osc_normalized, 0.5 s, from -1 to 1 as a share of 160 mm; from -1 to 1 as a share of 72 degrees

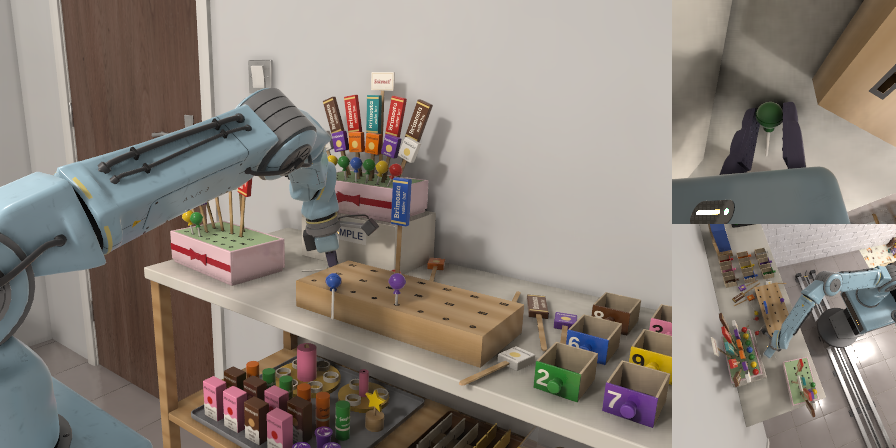R 759 127 16, 21 -12 -97, -77 -63 -9, 26. Base. Camera -96 -557 391, 76 60 -25, 62 -78 1

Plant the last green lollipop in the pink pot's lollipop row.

[-0.012, 0.004, 0.052, 0.000, 0.000, 0.000, 0.46, 0.000, 0.000, 0.000]
